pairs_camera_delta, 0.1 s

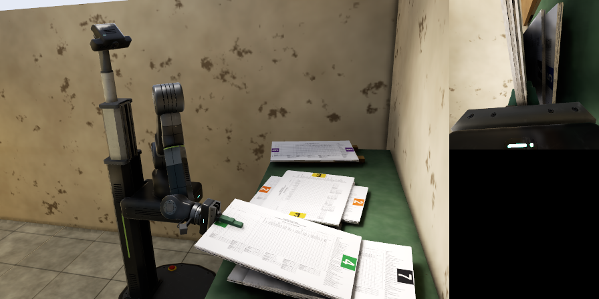R 42 237 1167, 91 24 -34, -9 92 39, 10. Base. Camera 1562, -6 -94 -33

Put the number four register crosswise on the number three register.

position x=-2 y=-17 z=-7 rotation rx=-1.2 ry=+1.0 rz=-2.5 grip=-10 | base forward=+0 left=+0 turn_left=+0.0
